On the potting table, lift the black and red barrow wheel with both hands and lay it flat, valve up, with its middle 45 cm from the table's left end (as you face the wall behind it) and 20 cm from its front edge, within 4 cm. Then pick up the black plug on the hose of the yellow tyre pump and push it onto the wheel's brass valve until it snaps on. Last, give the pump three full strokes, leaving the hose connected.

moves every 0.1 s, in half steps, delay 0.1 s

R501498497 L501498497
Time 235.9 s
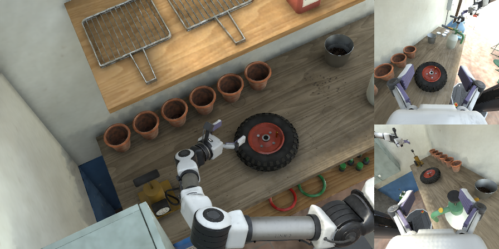C558 R659837522405532495504525597096e745784463 L493838449567532567572491431096e478785346

R496500493499498498500 L502500499504500503500
R488504486498494496500 L501500502507500505500
R469512471494488494500 L502504508514502513500
R451518458492482489500 L503508514523502522500
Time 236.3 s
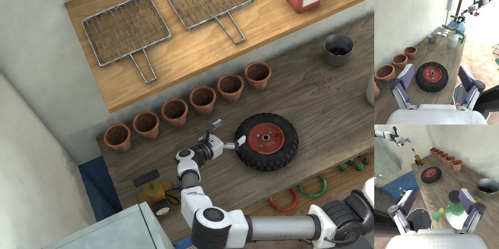C558 R657838520406534492501526596096e742781465 L493838450566531568572496431096e478784346

R430524445490476485500 L503516523532502530500
R416528436490470481500 L501522527539502538500
R405528433491468482500 L500528530540504545500
R400526436493468483500 L498532530541504551500
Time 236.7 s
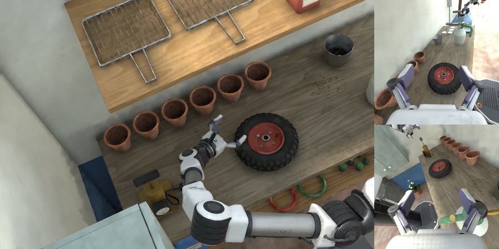C558 R642843509414543473488533594096e721769473 L493842455561530573568528432096e478783352

R396524442497470486500 L496538531538502554500
R396524449498472488500 L495544530536502558500
R395524456502472490500 L496548527530504561500
R393526462503474494460 L496552522526506566460
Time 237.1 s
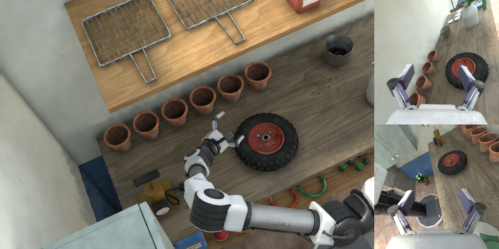C558 R622848500425550457473537589096e688760479 L492850462552533579549564441096e478781360

R393532466506476499460 L495554521521506566460
R394538471506480503460 L493558517519508565460
R395546477506482508460 L496560514514512565460
R397552480506484511477 L497562511511514567460
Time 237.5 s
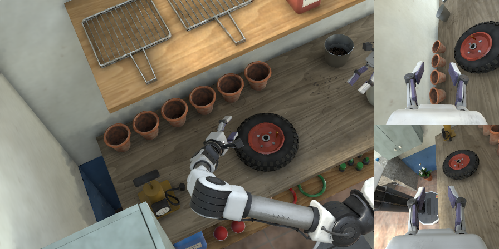C558 R601856494432552448461533586041e658764480 L491861465541542581514585449044e480781369

R404560486504486516500 L498562508508516566460
R408566488501490520500 L496562505504518566467
R415570498499494523500 L497564499501522565500
R420574504499500528500 L498564496499526566500
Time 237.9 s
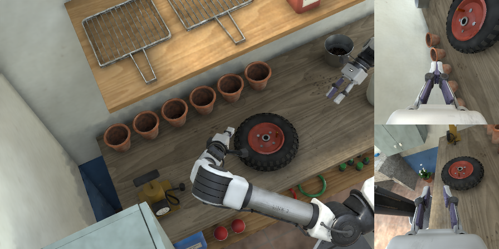C558 R583868492432546443450528582030e639778482 L489874467530554579472584453000e481781377

R429576511499504532500 L499566494495530564500
R434578517498508535500 L500564491493532563500
R441576525501510536500 L501564488492534561500
R444574530503512539500 L501564486490536558500
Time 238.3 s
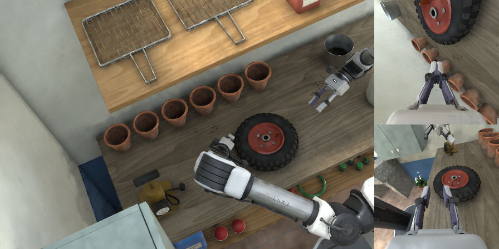C558 R570882495423531444447519583030e632800486 L489886466521567572434563461000e483782386

R449566532506512537500 L502558483488536554500
R455558531508512536500 L504552482487534548500
R466542525508512528500 L505538484490528537500
R479528516506510520500 L503524489494518523500
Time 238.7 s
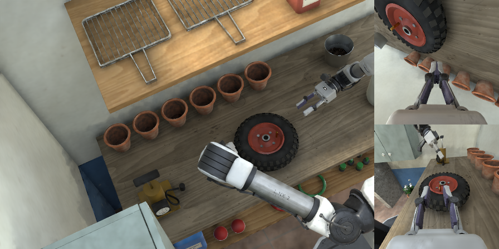C558 R560894500415515449449504586030e630821488 L488897463514577563411537474000e485784394

R491514509504506512500 L503512494496510514500
R498506505504504507500 L504506495497506506500
R500502504
L505498497499502503500
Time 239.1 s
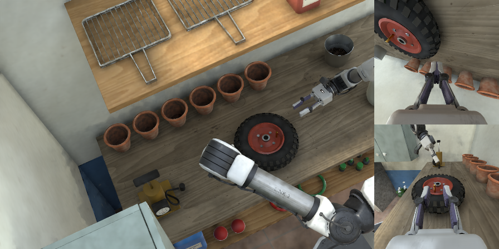C558 R559896501413511452452500587030e630826488 L489899462513579560408531478000e486784396

R503498501
hold
L504498498
hold
hold
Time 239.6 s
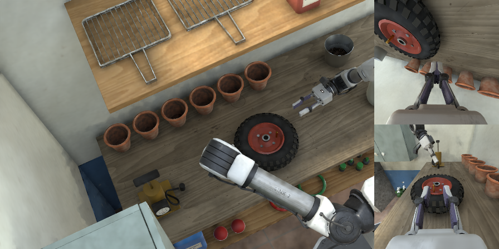C558 R559896502413511452452500588030e630826488 L489899462512579560407531479000e486784396

R504496498
R505496497
hold
hold
hold
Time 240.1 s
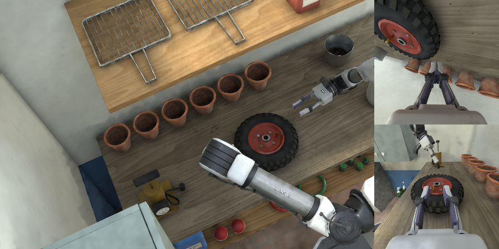C558 R559896502413511452452500588030e630826488 L489899462512579560407531479000e486784396

R504510498 L505510497
R503526496 L505526497
R502550495 L505550497
R500568496 L506568499
R499582494 L508582498
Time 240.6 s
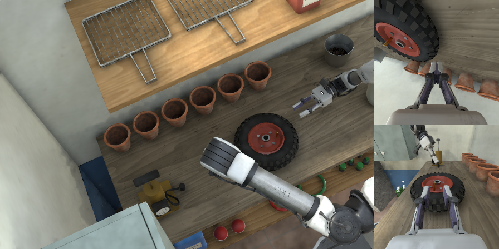C558 R559902501413511452452500588030e631834487 L489905462512579560407531479000e487790401

R499584494 L510582497
R497574490 L512572498
R494560489 L514558501
R490538490 L516538505
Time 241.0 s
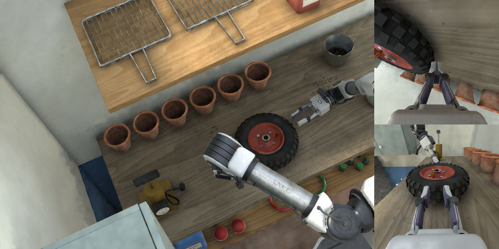C558 R558917500413511452451500587030e633852483 L490920462512579560407531479000e489802410

R487518489 L519520506
R487504489 L516504505
R490500490 L515500503
R490498490 L514496504
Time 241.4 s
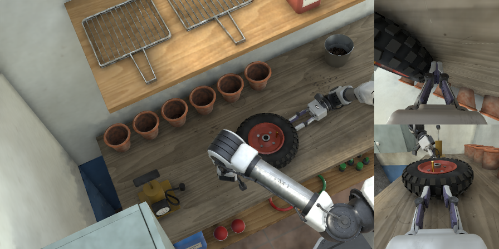C558 R556921499413511452452500588030e632857480 L493924464512579560407531479000e491804414

R486498487500500500500 L512498505
R485496485 L509496504
R484492483 L511492503
R485478481 L511478503
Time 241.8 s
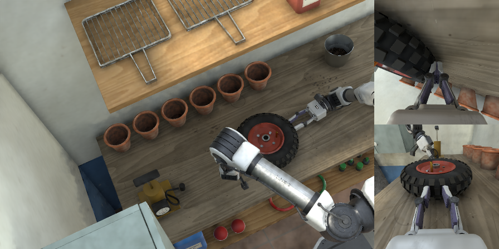C558 R555921500412510454453500589031e632856480 L494924464511579560407530478000e492803415

R488460482 L511462503
R489442483500496500497 L514442504
R491438482 L514436504
R491446482 L514442504
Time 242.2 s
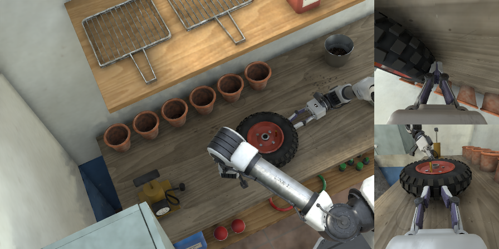C558 R554915499412510454454500589030e630845484 L493918464511580559407529478000e491797411

R490460485 L513458507
R488476486 L513474507
hold
hold
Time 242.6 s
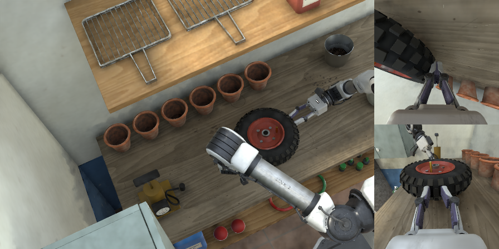C558 R554909499412510454453500588030e629839485 L494912464511580559407529478000e491793409

hold
R479490477 L503484496
R465484469502498499500 L488480490
R442476456502500499500 L463472481505504497500
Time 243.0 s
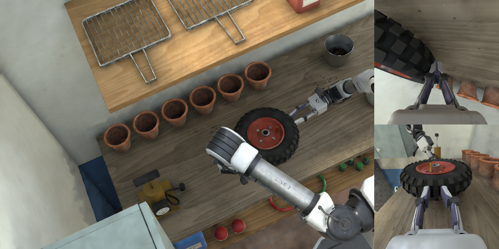C558 R554908498412510453453500588030e628838484 L493912464511580559407529478000e489792406

R424474443502502499500 L443472474504506495500
R408480434500504500500 L427476464503508496500
R402492427500504500500 L420488461504506498500
R403508429500504500500 L421506463504506498500
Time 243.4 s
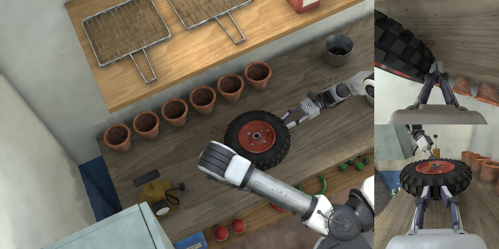C558 R542906491411511457456500590030e619835478 L480909458514580559406530481000e481793392

R407522432 L425520465504506498500
R416540436500502500500 L436536469503506496500
R426550442500502500500 L445546473504506498500
R441550454 L465546480
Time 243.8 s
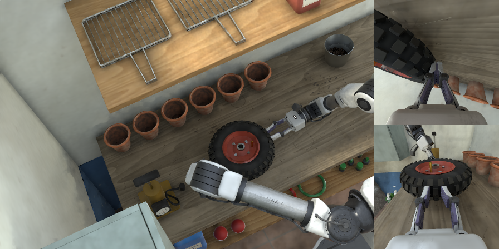C558 R527911481409511459459500591030e613845470 L464915451515580558406530485000e477803387

R455540463501502502500 L479540486
R472528472 L496526493
R481516476 L506518499
R485508481502498499500 L511508503
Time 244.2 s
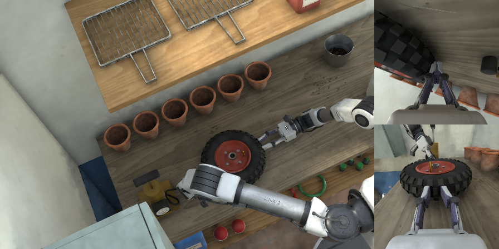C558 R520920478409510461461500592030e614858464 L457923447515580559405529486000e477810389

R488500482 L514502504
L514500504
hold
hold
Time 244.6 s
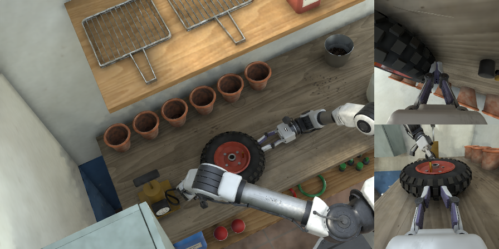C558 R520921478409510461461500592030e615861463 L457924447515579559405529486000e477811390

R491498482 L511500503502502495510
L507500501502502495509
L498500496
R491498482502498499540 L487498493
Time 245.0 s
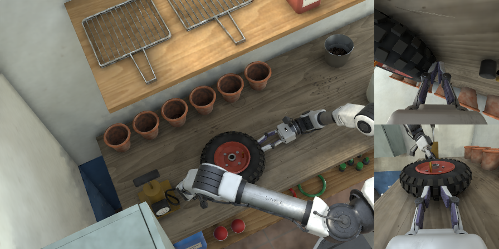C558 R520921477408510461461500592029e615862463 L457924447517579559406531487005e477812390

R498496488502498499540 L484490486
R513494495501498497540 L487474480500500500500
R535488506501498497540 L501452472499504498500
R554486512499498494500 L521432471496512497500
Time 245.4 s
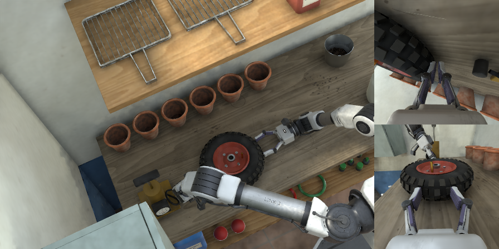C558 R520921476409511460460500592080e614858465 L454922444518579559406531487008e475809385

R564486513499498489500 L540426477494526492500
R566486508499498485500 L553428485488540490500
R564488505498498483500 L562440492482554492500
R558488503498498483500 L564450497478562496500
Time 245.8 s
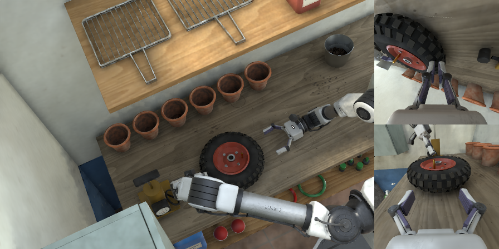C558 R531919478410516460460504592096e614843472 L461909441531580551406535502008e475800379

R556486502499498485500 L564462505472564503500
R549484503502500487500 L562470510472564511500
R548482504502500490500 L560478515471562518500
R543482504502500492500 L559486516472562524500
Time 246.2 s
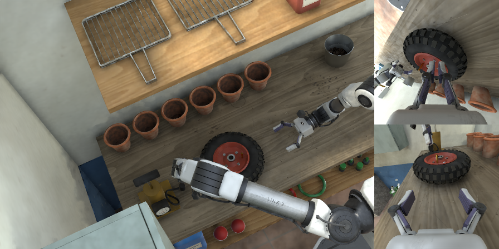C558 R540917479411525461461507592096e615832475 L472903442543588522412535533008e481793392

R540482506502500492500 L555492518472560528500
R538484507502502492500 L552494520474558532500
R538482507502502495500 L548496522477558533500
R537482505502502495500 L546496523482558534492
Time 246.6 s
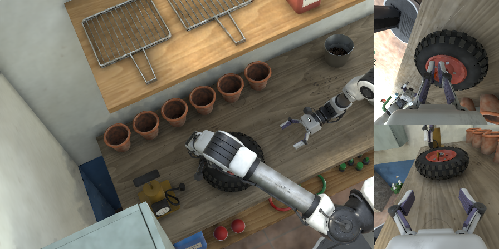C558 R547914481412530462463508592096e616825477 L482901446528596492424528559008e495786411

R535480506503502496500 L545498521485558535500
R533482507502504495500 L544498524489560535500
R534480509503504496500 L544500524494560535500
R534480509503504496500 L544500527497562533500
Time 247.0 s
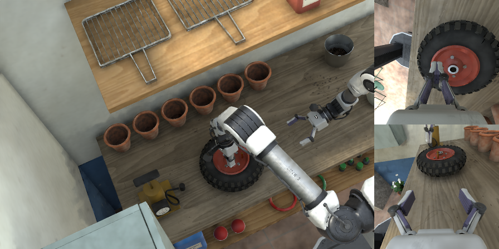C558 R553911482412533465465508593096e618818479 L490902451500597477446519582000e511782425

R534480509503502496500 L544502527501562531500
R532480510503504496500 L544502527503562530500
R532478510504504498500 L542502527508562528500
R532476510504504498500 L543502529510564527500
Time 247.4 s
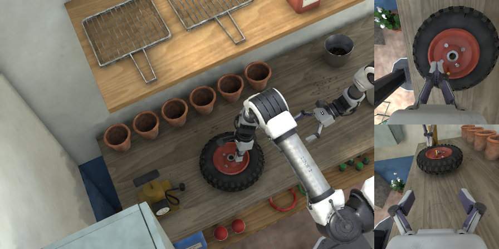C558 R559908485412535468468507594096e620813481 L497902456472594483480511597000e529779434

R532478510504504498500 L543502529511564521500
R532478513504504498500 L545502528512564518500
R530478514502506499500 L543502529514564513500
R529476512503506501500 L545504528515564510500
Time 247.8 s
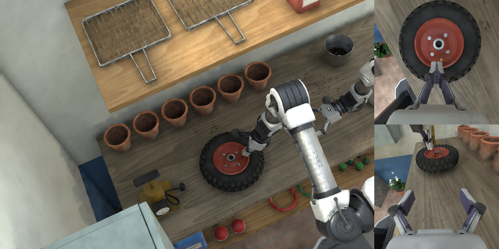C558 R565904487412537471471505596096e624807483 L505903462456590504519505598000e542779439

R531474511503506501500 L548506531513566507500
R533472514504506500500 L552506533514568506500
R534468518504508500500 L558506537512564505500
R538466520504508500500 L561504538510558506500
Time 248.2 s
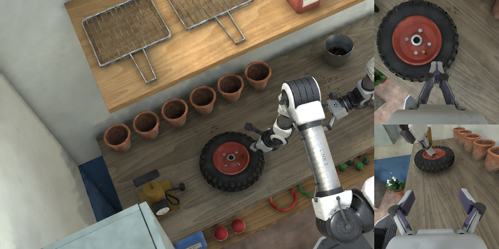C558 R571899490410537476475503597096e628801485 L514904468459586530558500582000e548780441

R533470514503506501500 L550502534507542505500
R524478512503504501500 L536502524506528506500
R512488505 L519500515504514503500
R506492503503502501500 L511500508502508504500
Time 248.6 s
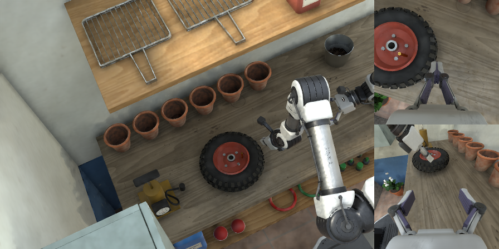C558 R577894493409538480479501598096e632797486 L523905473464583542576500565000e555782443

hold
R502496499
R501496497500500500500
hold
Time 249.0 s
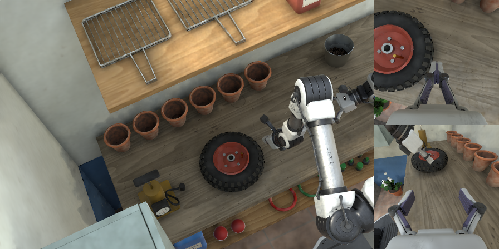C558 R577894493409537481480500598096e633796486 L524905474465583543578500563000e555783443

R501498497
hold
hold
R499500498 L501498497
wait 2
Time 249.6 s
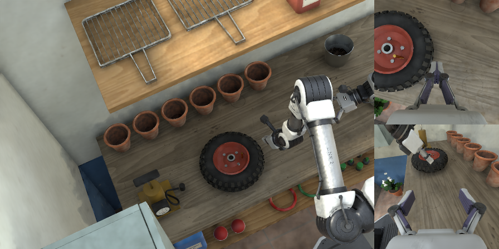C558 R577894493409538481480500598096e633797486 L524905474465583543578500563000e555783443

L501498497
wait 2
R501498497 L503512494499496498500
L506530490498488496500
L508554485494480494500
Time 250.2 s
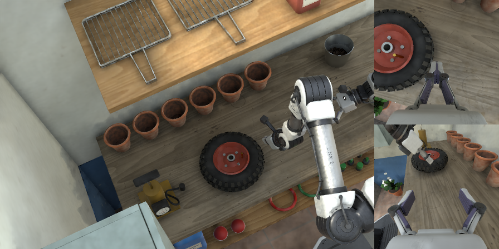C558 R577894493409538481480500598096e633797486 L524908473464584542576500565000e556785444

L507564483492474493500
L501556481494478494500
L493538483495486496500
L486518487499494498500
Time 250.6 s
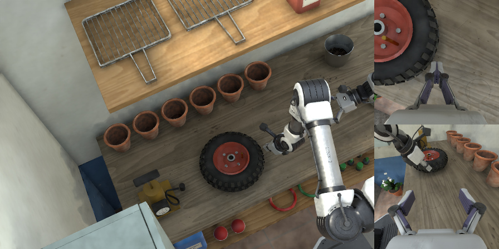C558 R577894493409538481480500598096e633797486 L524918471462586534567500575000e555793447

L485506492
L485500492
L483498493
L476498490
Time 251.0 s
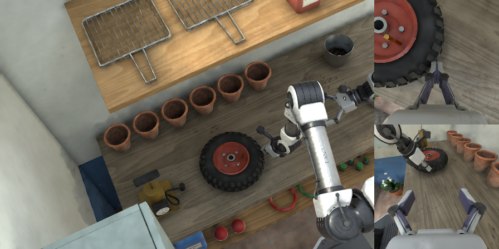C558 R577894493409537481480500598096e633797486 L522919470463587533566500575000e550794447

L468498487
L463498486
L463498486
L464498488
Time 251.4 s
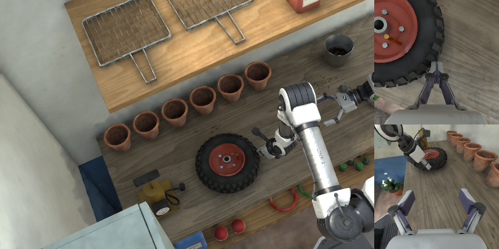C558 R577894493409538481480500598096e633797486 L516919468463587533566500575000e543793445

L467498488
L472498490
L477498492
hold
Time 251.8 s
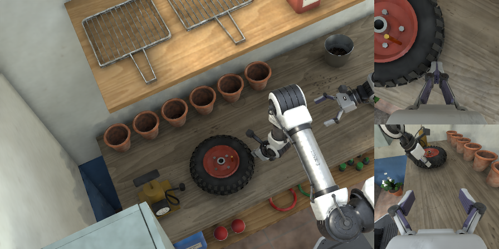C558 R577894493409538481480500598096e633797486 L511919466463587533566500575000e536793443

hold
hold
L502492499
L507484501
L513460502
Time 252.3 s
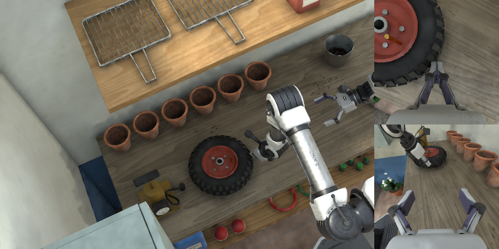C558 R577894493409538481480500598096e633797486 L511918466463587533566500575000e536792443

L517440502
L505424497500498500500
L485422490499496498500
R501498497 L451442476498490496500
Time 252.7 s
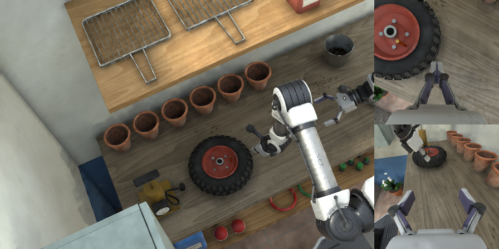C558 R577894493409537481480500598096e633797486 L512906466462587533565500576000e540781439

L422468465498484496540
L402490457498482496540
L394498455496480497540
L392500451496478497532
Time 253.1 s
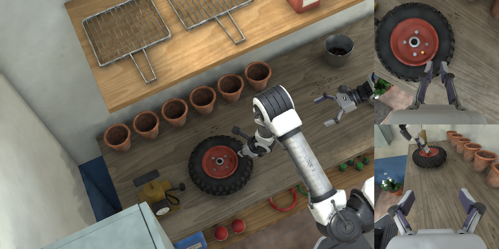C558 R577894493409538481480500598096e633797486 L495902460462588528557499582040e520777428

L394500450496478497500
L394500450496478497500
L394500450496478497500
L392502451496478497500
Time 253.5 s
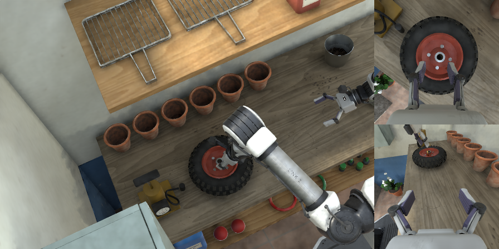C558 R577894493409538481480500598096e633796486 L476902451462590521545499589050e500779412

L392502451496478497500
L392500451496478497500
L396502454496480497500
L405510458496482497500
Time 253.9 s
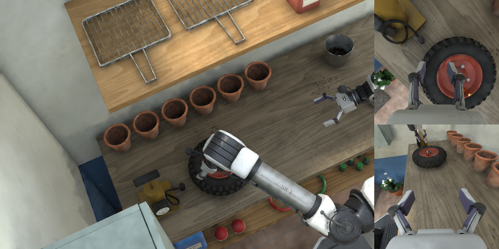C558 R576894493409538481480500598096e633797486 L455903442462591514533499594050e487784397

L414522467497486499500
L429538477497490499500
L442548485
L462546493
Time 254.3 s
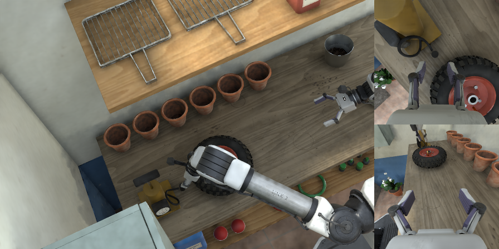C558 R577894493409538481480500598096e633797486 L441909437463592510527500596050e483792395

L477532494
L489514497
hold
L504498498501500502500
